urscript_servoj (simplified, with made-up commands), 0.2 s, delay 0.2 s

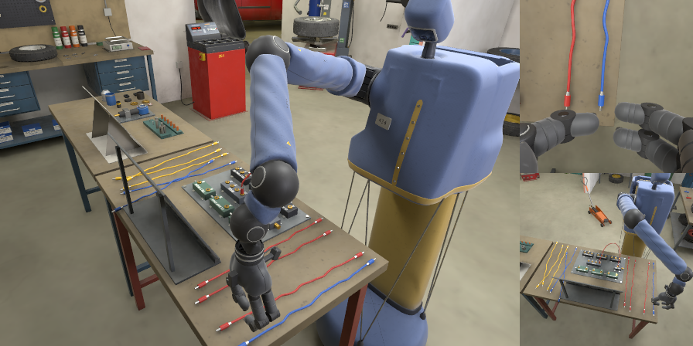R joints 111 -6 -125 66 -63 33 74, 893 168 130, 1 0 -100, 1 100 0, 15, tips 0 -20 159, 15 18 160, -15 19 160. Torso joints 690. Base. Camera 1208 610 830, -52 -68 -51, -80 61 1
servoj([1.9338, -0.1031, -2.1736, 1.1529, -1.1063, 0.5708, 1.2924])
rq_move(229)
set_thumb([0.000, -0.020, 0.159])
set_index([0.015, 0.018, 0.160])
set_middle([-0.015, 0.019, 0.160])
set_torso([0.690])
set_base([0.000, 0.000, 0.0000])

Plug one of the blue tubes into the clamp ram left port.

servoj([1.8533, -0.0836, -2.1872, 1.2007, -1.0514, 0.4747, 1.3334])
set_thumb([0.000, -0.020, 0.158])
set_index([0.015, 0.019, 0.160])
set_middle([-0.015, 0.018, 0.160])
set_base([0.000, 0.000, -0.0003])
